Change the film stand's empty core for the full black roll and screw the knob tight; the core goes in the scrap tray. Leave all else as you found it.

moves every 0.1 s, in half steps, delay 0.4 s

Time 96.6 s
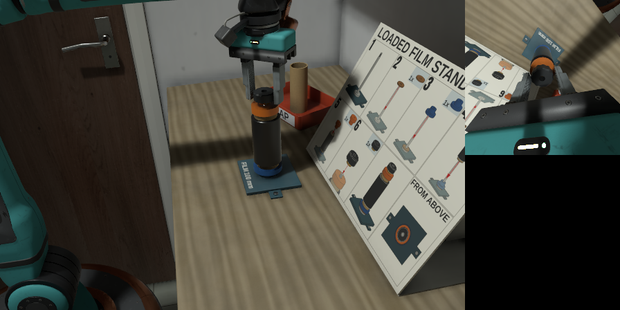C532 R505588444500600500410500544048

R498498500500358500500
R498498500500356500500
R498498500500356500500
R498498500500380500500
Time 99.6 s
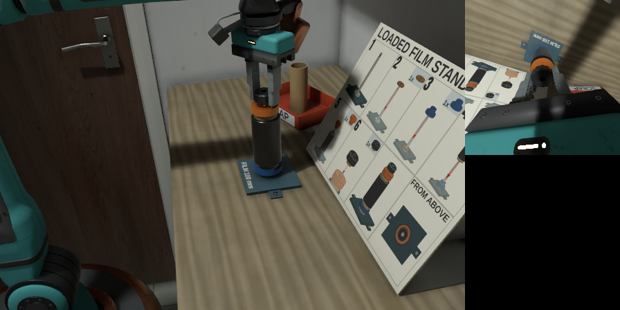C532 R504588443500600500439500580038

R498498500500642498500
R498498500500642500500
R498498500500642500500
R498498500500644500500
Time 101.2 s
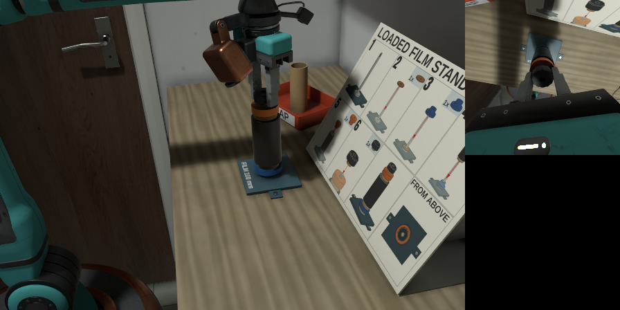C532 R504589443500600500549500413038

hold
R498498500500500500510
hold
hold
hold
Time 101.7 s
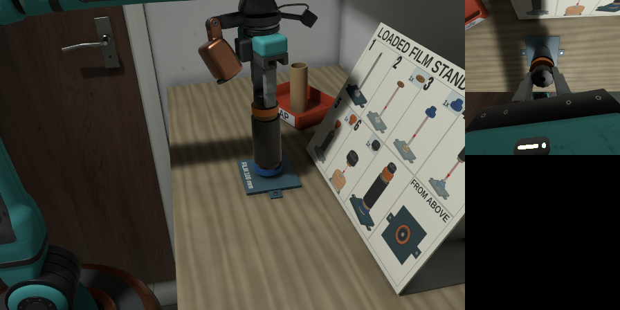C532 R504589443500600500536500407038

R498498500500476500500
R498498500500432500500
R498498500500390500500
R498498500500366500500
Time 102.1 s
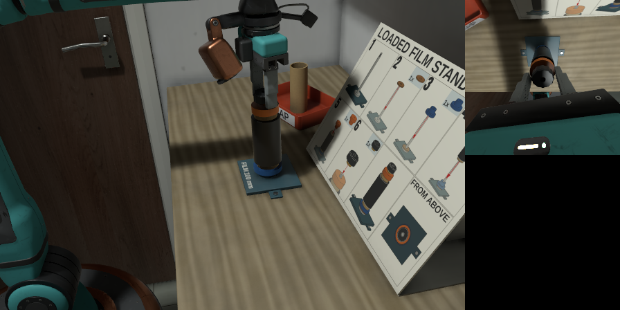C532 R505589444500600500536500407048

R498496500500358500500
R498496500500358500500
R498498499500358500500
R498498499500358498500
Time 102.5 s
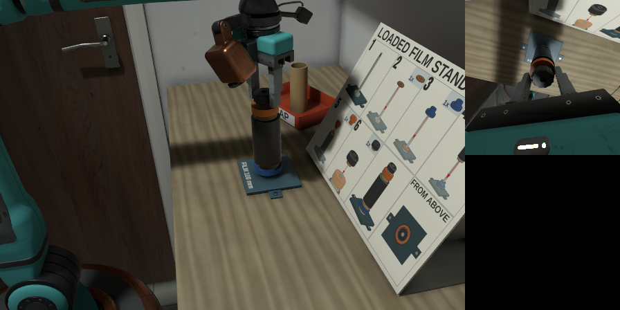C532 R505589444500600500569500428048

R498498499500356498500
R498498500500356498500
R498498500500356500500
R498498500500356500500
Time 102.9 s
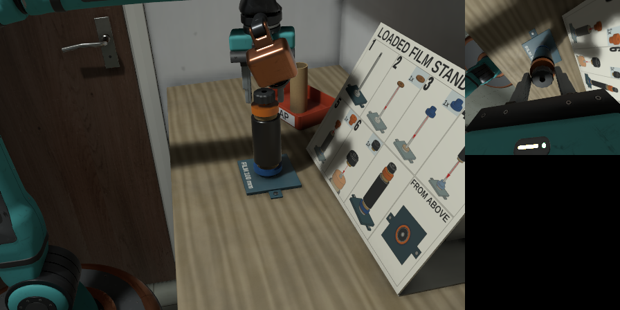C532 R505589444499600500600501501048

R498498499500356500500
R498498499500358500500
R498498499500358500500
R498498500500358500500
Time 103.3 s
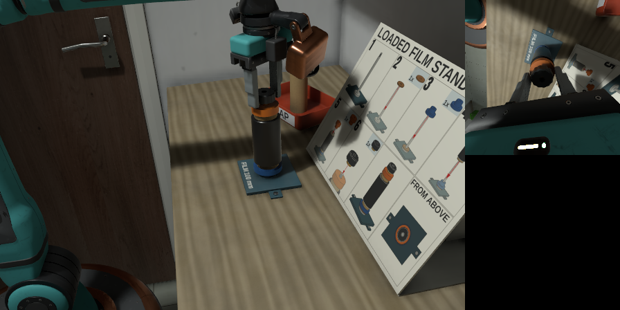C532 R505589444500600500567500574048

R498498500500356500500
R498498500500356500500
R498498500500356500500
R498498500500358502500
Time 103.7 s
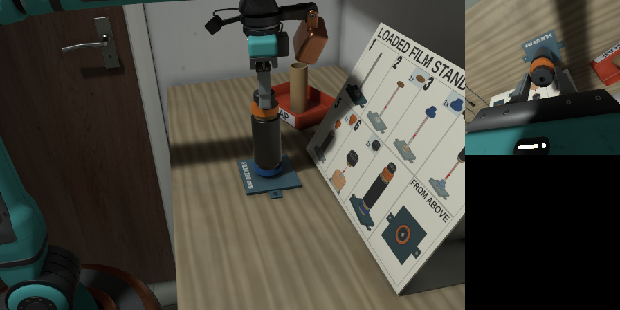C532 R505589443500600499491501600048

R498496499500358502500
R498496499500358502500
R498498499500356500500
R498498500500356500500
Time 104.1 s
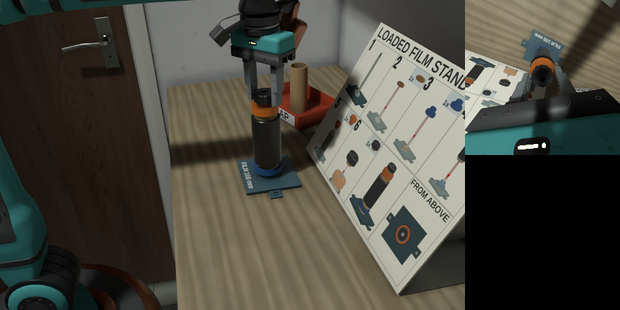C532 R505589444500600499421501561048

R498498500500356500500
R498498500500358500500
R498498500500358500500
R498498500500358500500
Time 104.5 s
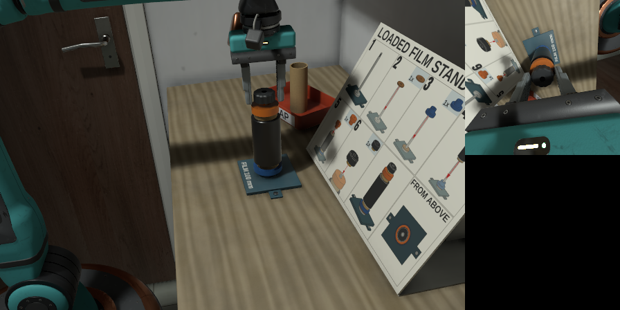C532 R504589443500600500401500484048

R498498500500382500500
R498498500498424500500
hold
hold
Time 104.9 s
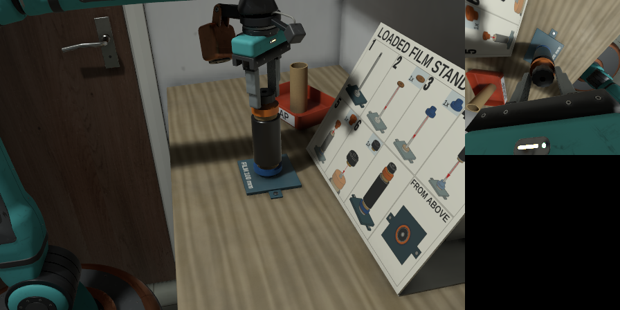C532 R504589444501600500445500417048

R498498499500500500474
hold
hold
hold
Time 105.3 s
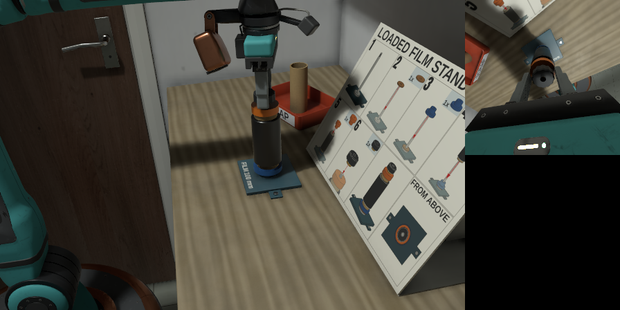C532 R505589444500600500485500401048

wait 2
R498498500500546500500
R498498500500590500500
R498498500500628500500
R498498500500640500500
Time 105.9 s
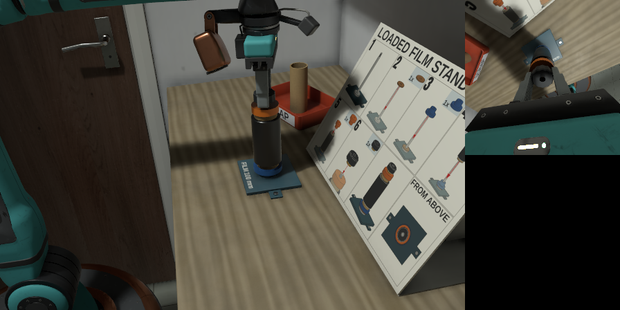C532 R504589443500600500485500401038

R498498500502642500500
R498498500502642500500
R498498500500642500500
R498498500500644500500
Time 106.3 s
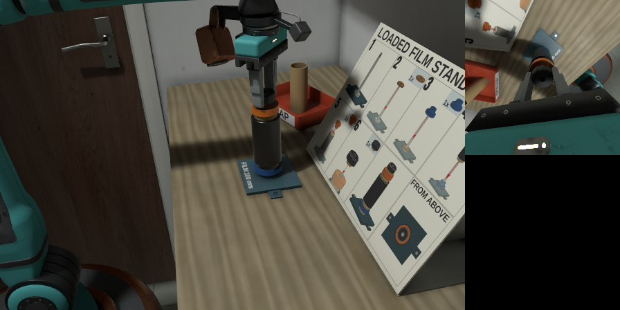C532 R504589443500600500440500420038

R498498500500644500500
R498498500500644498500
R498498500500644498500
R498498500500644498500
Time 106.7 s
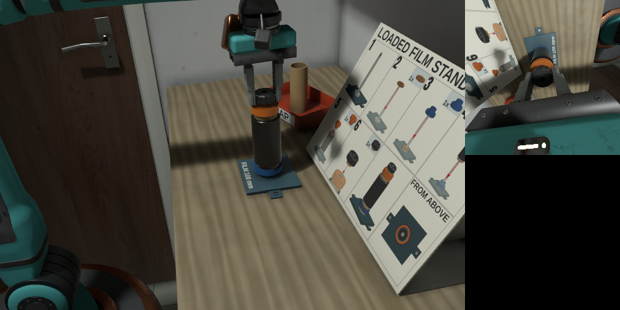C532 R504589443500600500401500489038

R498498500500644498500
R498498500500642498500
R498498500500642498500
R498498500500642498500
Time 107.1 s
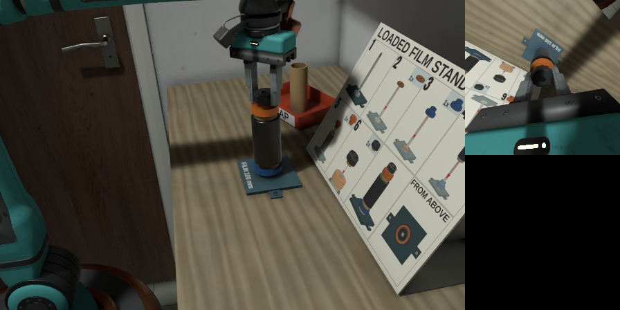C532 R504589443500600500425500566038

R498498500500644500500
R498498500500644500500
R498498500500644500500
R498498500500644500500
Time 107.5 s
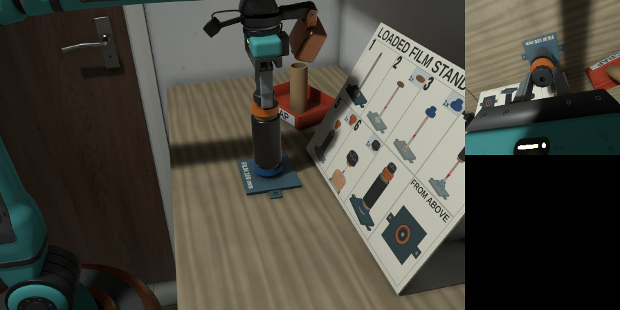C532 R504589443500600500497500600038

R498498500500644500500
R498498500500642500500
R498498500500642500500
R498498500500642500500
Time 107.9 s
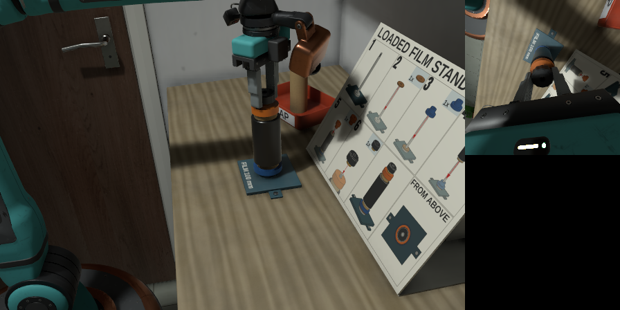C532 R504589443500600500571500570038

R498498500500644500500
R498498500500644500500
R498498500500644500500
R498498500500636500500
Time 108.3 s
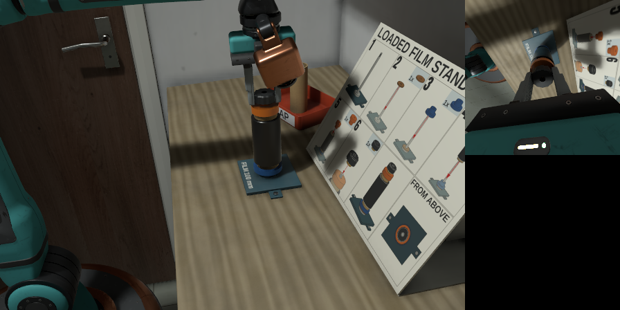C532 R504589443500600500600500496038

R498498500500598500500
hold
hold
R498498500500504500500
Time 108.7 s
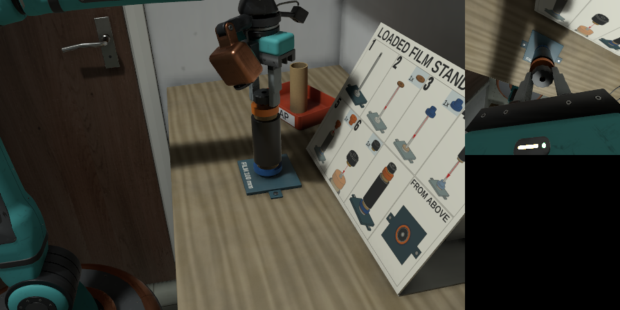C532 R504589443500600500565500424038

hold
hold
R498498500500500500510
hold
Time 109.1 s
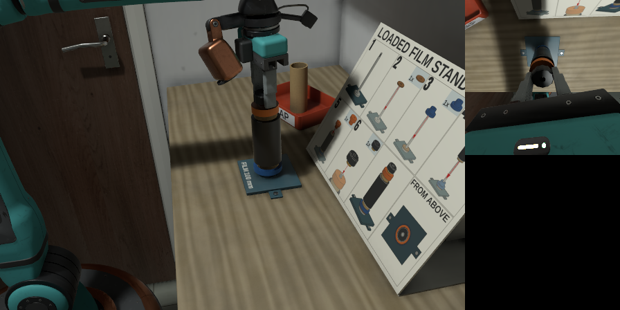C532 R504589443500600500537500407038

hold
hold
R498498500500476500500
R498498500500432500500
R498498500500390500500
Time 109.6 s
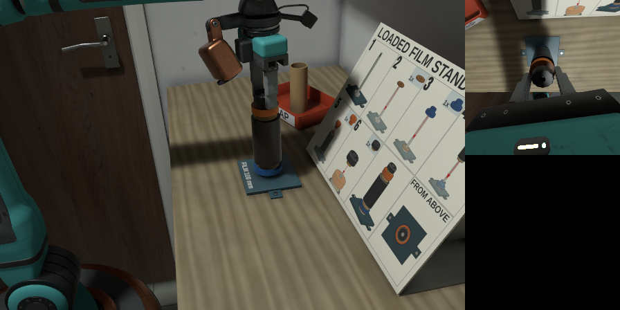C532 R505589443500600500537500407048

R498498500500366500500
R498496499500360500500
R498496499500358500500
R498498499500358500500
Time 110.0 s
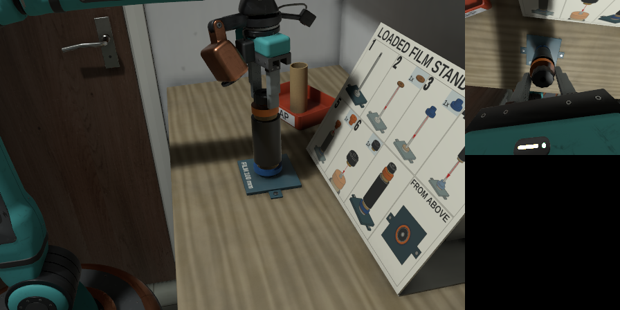C532 R505589444500600500555500416048

R498498500500356500500
R498498500500356498500
R498498500500356498500
R498498500500358498500
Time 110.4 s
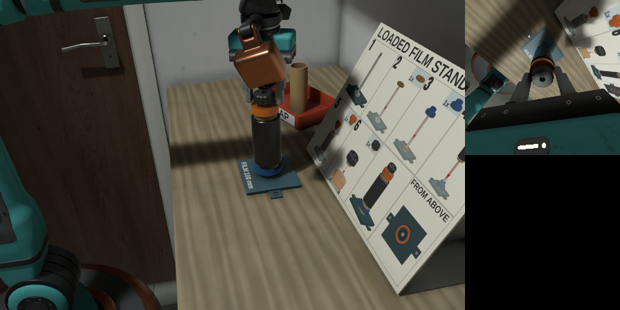C532 R505589443500600500598500481048

R498498500500358500500
R498498500500356500500
R498498499500356500500
R498498499500356500500
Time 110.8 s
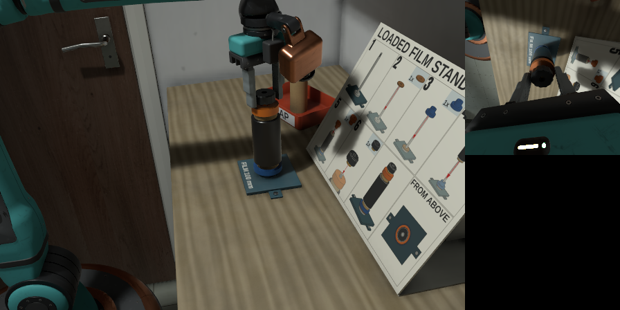C532 R505589444500600500581500559048

R498498499500358500500
R498498500500358500500
R498498500500358500500
R498496500500356500500
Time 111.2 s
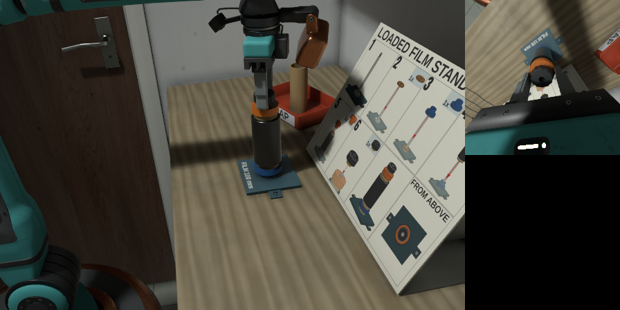C532 R505589444500600500511500599048

R498498499500356502500
R498498499500356502500
R498498500500358502500
R498498500500358500500
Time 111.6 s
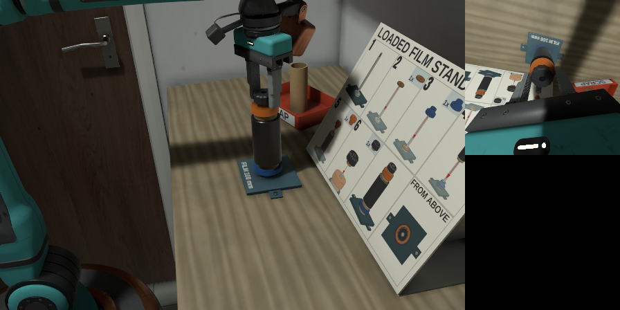C532 R505589444500600499435501576048

R498498500500358500500
R498498499500356500500
R498498500500356500500
R498498500500356500500
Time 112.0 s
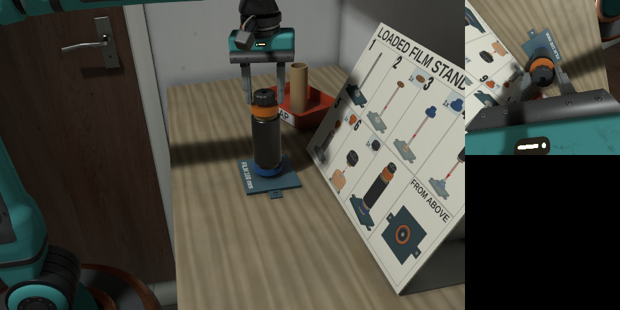C532 R505589444500600500400500504048

R498498500500358500500
R498498499500382500500
R498498499498426500500
R498498500498466500500
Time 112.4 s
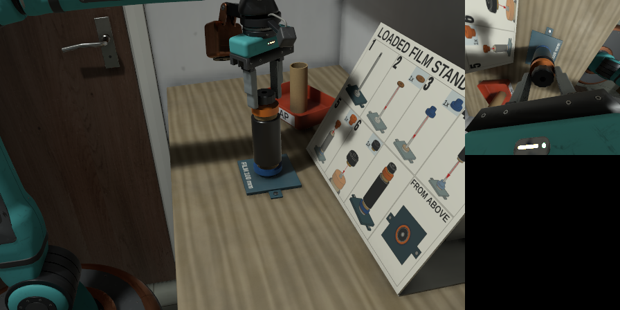C532 R505589444500600500429500429048

hold
R498498500500498500474
hold
hold
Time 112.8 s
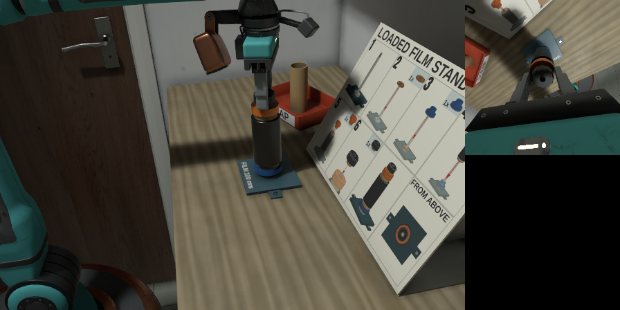C532 R504589443500600500483500401048

hold
hold
hold
R498496500500544500500
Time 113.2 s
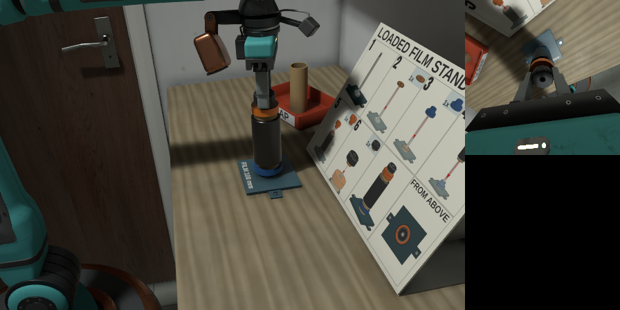C532 R505589443500600500485500401038

R498496500500586500500
R498498500500622500500
R498498500500632500500
R498498500500634500500
R498498500500634500500
R499498502500634500500
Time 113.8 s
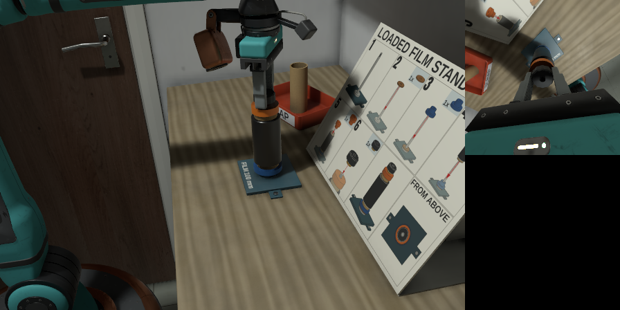C532 R505589443500600500459500409038

R499498502500634500500
R499498502500634498500
R499498502500634498500
R499498502500634498500
